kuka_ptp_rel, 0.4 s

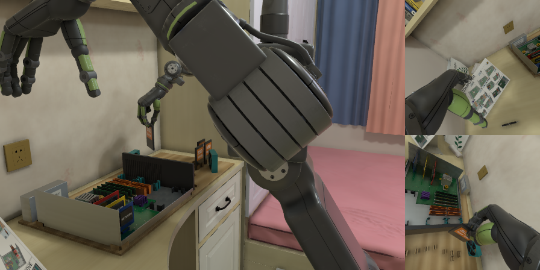R joints 100 72 -107 92 110 -49 -35, 507 -361 241, 5 -4 -100, 70 71 0, 2, tips 15 39 124, 24 56 125, 6 56 126, -10 43 56, -22 42 51. L joints 89 104 -40 120 104 -96 21, 284 428 474, 0 -1 -100, -100 0 0, 96, tips 15 12 123, 21 -106 124, 4 -106 125, -13 -107 122, -28 -104 102. Torso joints 458. Base. Camera -54 852 531, 27 -93 -25, -96 -28 -1

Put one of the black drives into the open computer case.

R: PTP_REL {A1 -10.16, A2 -18.25, A3 5.91, A4 -16.24, A5 12.01, A6 -5.41, A7 -27.83}
R: GRIP(0.0)
L: PTP_REL {A1 0.04, A2 -0.21, A3 0.31, A4 -0.11, A5 0.03, A6 -0.35, A7 0.10}
SET_torso({t1 -1.2})
